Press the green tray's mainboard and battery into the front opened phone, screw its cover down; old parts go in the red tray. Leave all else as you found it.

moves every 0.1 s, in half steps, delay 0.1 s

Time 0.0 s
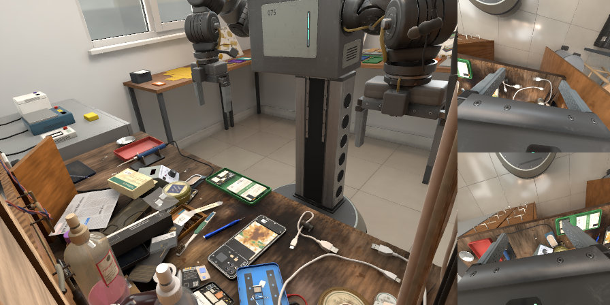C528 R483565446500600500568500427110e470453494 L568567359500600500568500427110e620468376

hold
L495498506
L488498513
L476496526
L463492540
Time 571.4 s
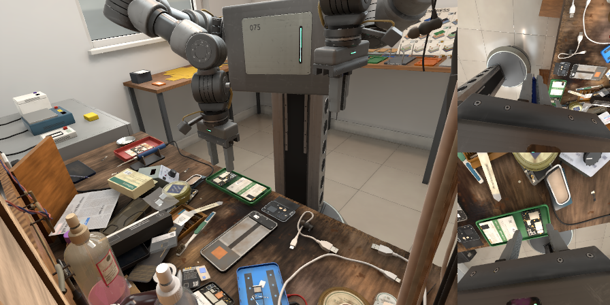C528 R486595409500600500431500573051e442492436 L553554389500600500418500443008e610468371

R501534499
R500526500
R500516500
R500508500499502501500
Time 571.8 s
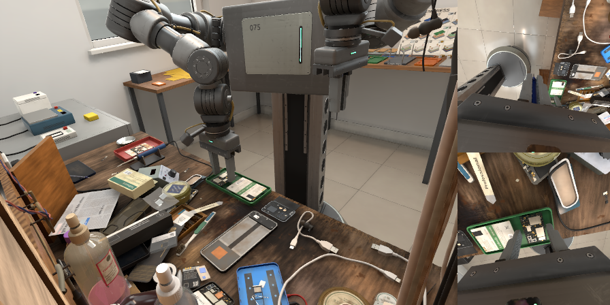C528 R486602408500600500431500573051e442498434 L553554389500600500418500443008e610468371

hold
R501500501500500500500
hold
hold
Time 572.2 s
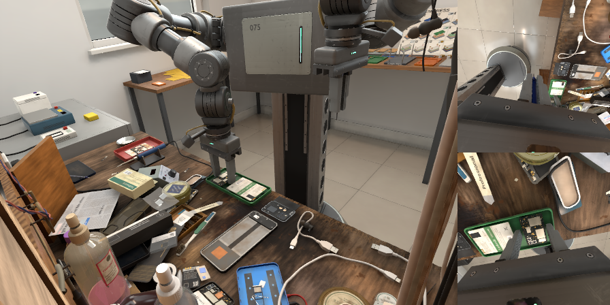C528 R486604409500600500432500573051e442499434 L553554389500600500418500443008e610468371

hold
R500500500500500500494
hold
hold
R500500500500500500494
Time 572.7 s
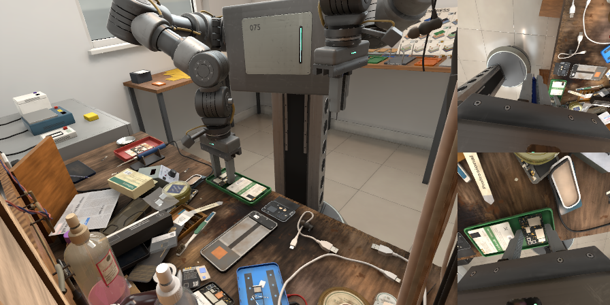C528 R486604408500600500432500573044e442499434 L553554389500600500418500443008e610468371

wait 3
R500500500500500500494
hold
hold
R500496500
R500492500
R499482501
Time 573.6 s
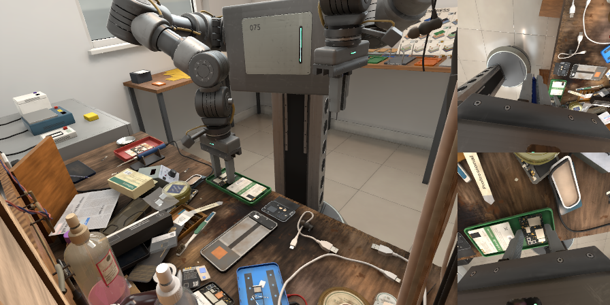C528 R486603408500600500432500573043e442498434 L553554389500600500418500443008e610468371

R499474501
R500466500
R501464501e503466508
R500468500
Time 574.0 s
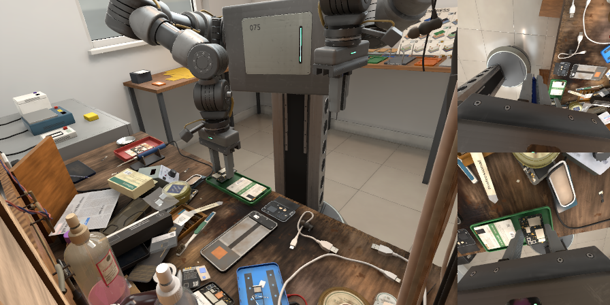C528 R486599408500600500432500573043e442495435 L553554389500600500418500443008e610468371

R500478500
R500488500
hold
hold
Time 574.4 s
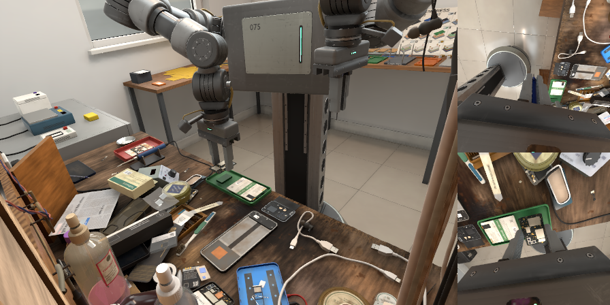C528 R486593408500600500432500573043e442491436 L553554389500600500418500443008e610468371

hold
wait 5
B504500504
B516500516
B531501532
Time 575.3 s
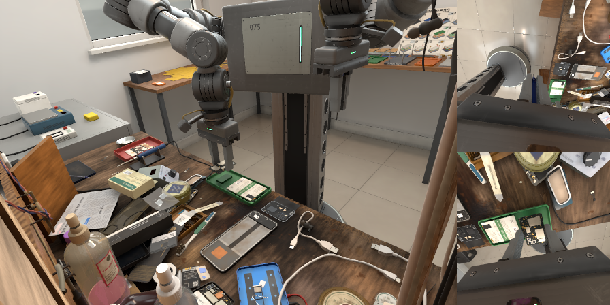C528 R486593408500600500431500573043e442491436 L553554388500600500418500442008e610468371

B542502544
R501504490 L501506490 B543502545
B534501534
B517501518
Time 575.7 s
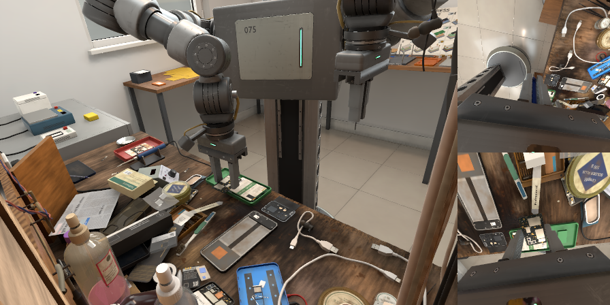C528 R489594385500600501423500564043e442491411 L558555373500600501426500433008e616468365

R498496511 L499494510
hold
hold
L498502496
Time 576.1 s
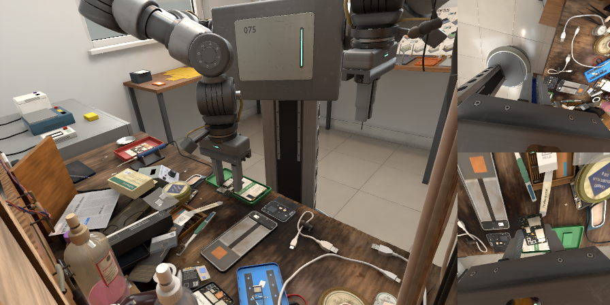C528 R490593384500600500422500563043e443491404 L559554373500600499427499432008e619468363

hold
hold
hold
hold
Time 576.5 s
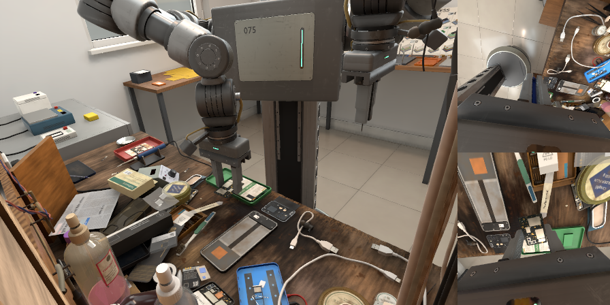C528 R490594383500600500422500563043e443491404 L559555372500600500427500432008e618468363

hold
hold
R498500493500508500500
R497500486500520500500
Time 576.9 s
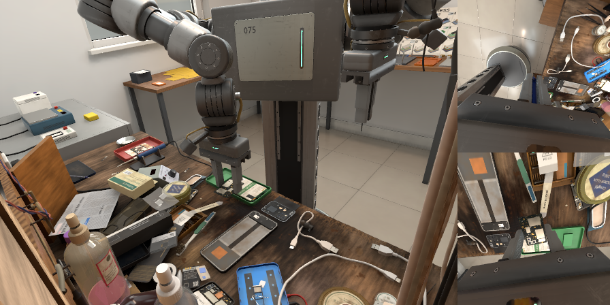C528 R490594383500600500423500563043e443491404 L559555372500600500427500432008e618468363

R496504472500536500500
R494506459500552500500
R494506448500566500500
R492506441500574500500
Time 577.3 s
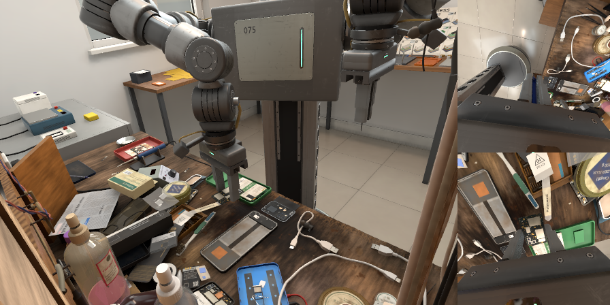C528 R489594376500600500444500583043e443493403 L559555372500600500427500432008e618468363

R492508438500578500500
R490508437499580501500e519522488
R490508437499580501500
R490506437499580501500
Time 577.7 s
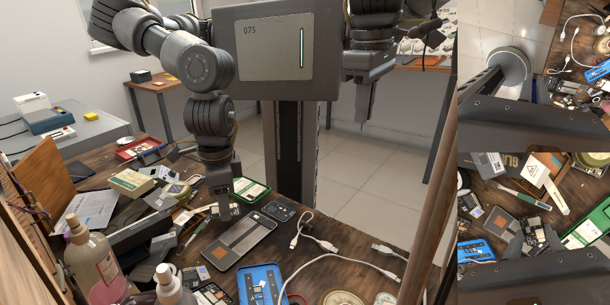C528 R487596363500600500497500600043e446499401 L559554372500600500427500432008e618468363

R490506437499580499500
R490506440499576499500
R491508445500570500500
R494506454499560501500
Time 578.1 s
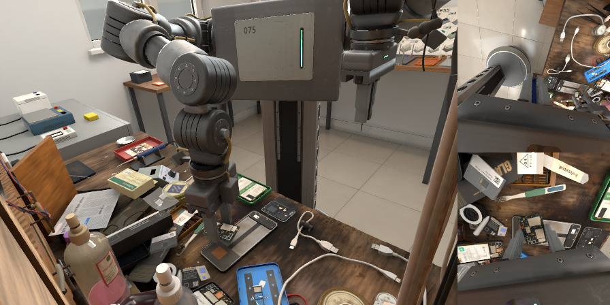C528 R485597350501600500551499586043e451505398 L559554372500600500427500432008e618468363

R494504465499544501500
R496502478499528501500
R497500489500514500500
hold
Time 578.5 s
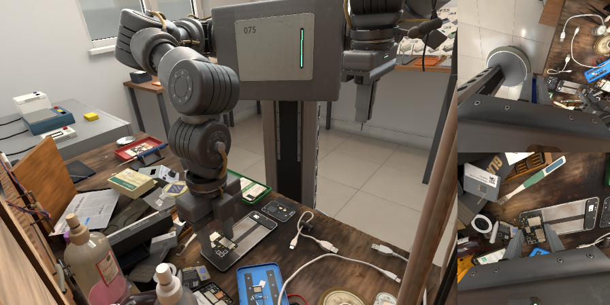C528 R484598344500600500573500568043e457510396 L559555372500600500427500432008e618468363

hold
hold
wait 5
R500504500499500501500
R501508501496500504500
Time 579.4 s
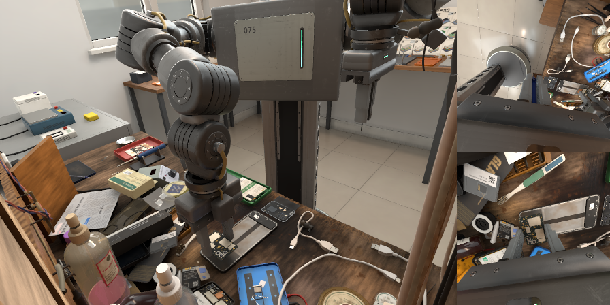C528 R484598344500600500574500568043e457510396 L559555372500600500427500432008e618468363

R501514501495500506500
R500516503496500504500
R499518501497500503500
R499516501497500503500
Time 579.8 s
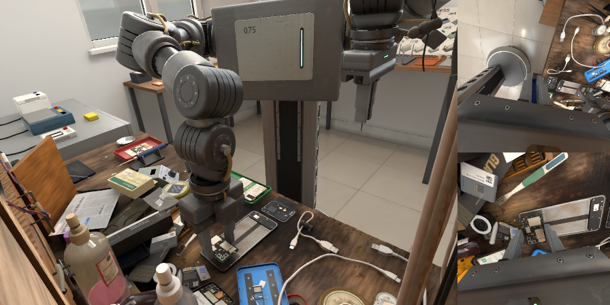C528 R484601344497600497573504568043e457511396 L559555372500600500427500432008e618468363

R500512500
hold
hold
R500500500
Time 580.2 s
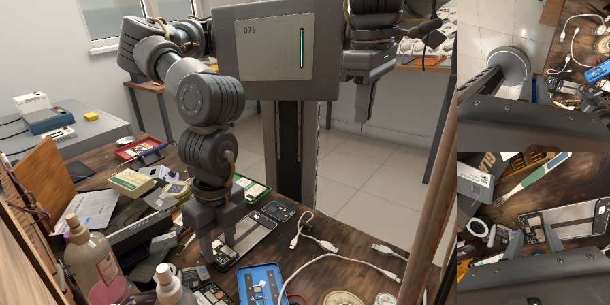C528 R484603344496600496573506568043e457513396 L559555372500600500427500432008e618468363

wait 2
R500500500
R500502500
hold
R500504500
R500504500
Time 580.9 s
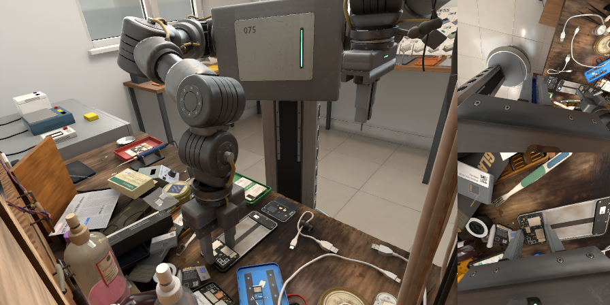C528 R484604344496600496573506568043e457513396 L559555372500600500427500432008e618468363

R500506500
hold
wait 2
R499502501500500500510
R499500501500500500506
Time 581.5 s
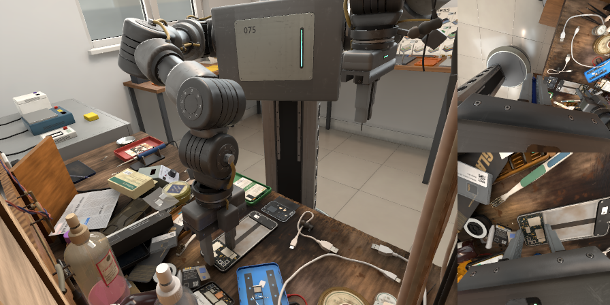C528 R484605344496600496573506568043e458514396 L559555372500600500427500432008e618468363

hold
hold
hold
hold
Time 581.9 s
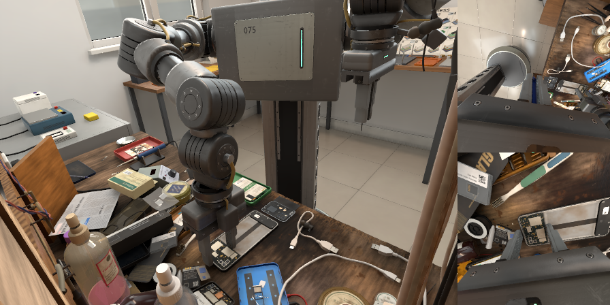C528 R484605344496600496573506568049e457514396 L559555372500600500427500432008e618468363

hold
R500496500
R501492501501500499500
R501488501
R501484501503500497500
R501484501504500496500
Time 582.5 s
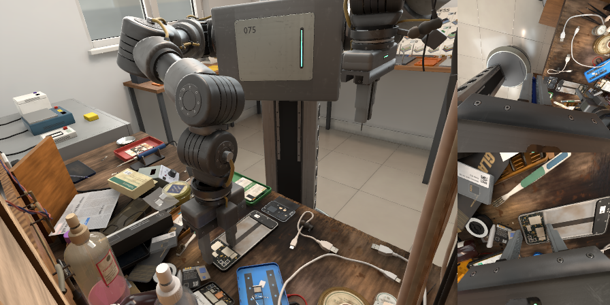C528 R484603344497600497573505568049e457513396 L559555372500600500427500432008e618468363

R501486501504500496500
R499490501504500496500
hold
hold
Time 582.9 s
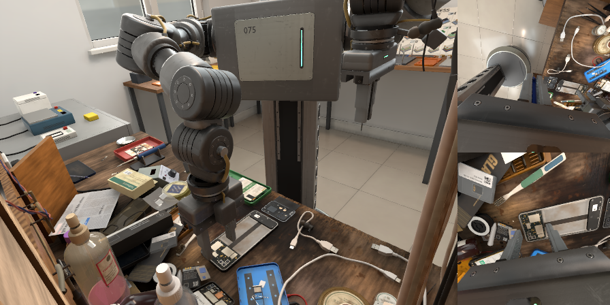C528 R484600344500600500574500568049e457512396 L559555372500600500427500432008e618468363

R501500501
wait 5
R500500500
hold
hold
R500500500500500500460
R500500500500500500460
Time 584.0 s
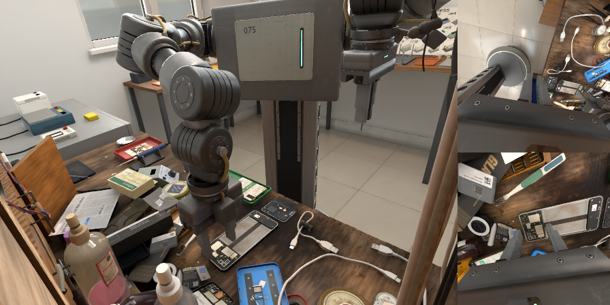C528 R485600344500600500574500568049e457512396 L559555372500600500427500432008e618468363

R500502500500500500460
R500502500500500500460
R499500501500500500472
hold
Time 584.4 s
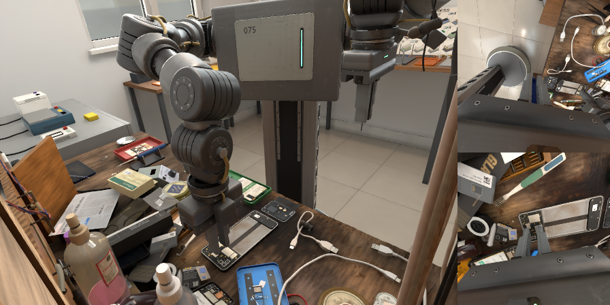C528 R485601344500600500573500568007e457512396 L559555372500600500427500432008e618468363

hold
R500500500
R500502500
hold
R500502500
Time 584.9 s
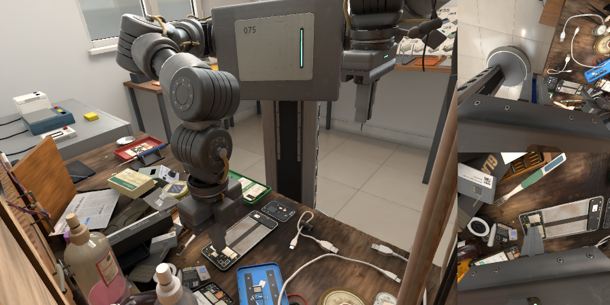C528 R484601345500600500574500568000e457512396 L559555372500600500427500432008e618468363

Re503496500
R501502501
R501502501
R500506500
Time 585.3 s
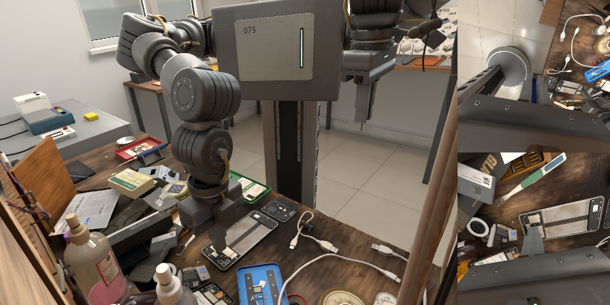C528 R485601345500600500574500568000e457512396 L559554372500600500427500432008e618468363

R500508500
R500510500
R500512500
R500512500
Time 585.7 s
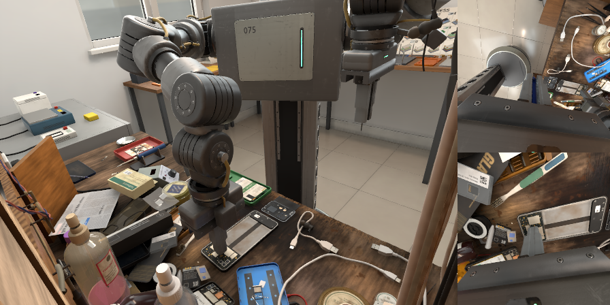C528 R485603345500600500574500568000e457513396 L559555372500600500427500432008e618468363

R500508500
R499504501
hold
hold
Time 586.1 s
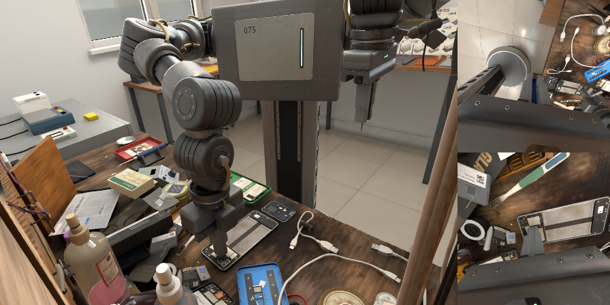C528 R485604345500600500573500568000e457514396 L559554372500600500427500432008e618468363

hold
R500506500
R500508500
R500510500
R499512501
R499514501
